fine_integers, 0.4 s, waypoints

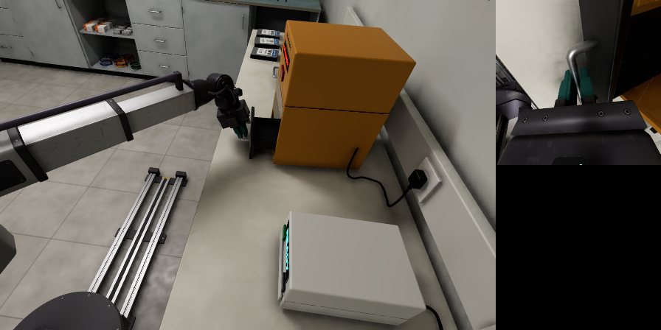R 607 -564 895, 5 -41 -91, 10 -90 42, 10. Camera -90 -631 1441, 70 4 -71, 12 -99 7
60662,-56359,89546,27079,1494,316,983

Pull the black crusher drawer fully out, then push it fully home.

61171,-61810,89543,27060,1327,316,27
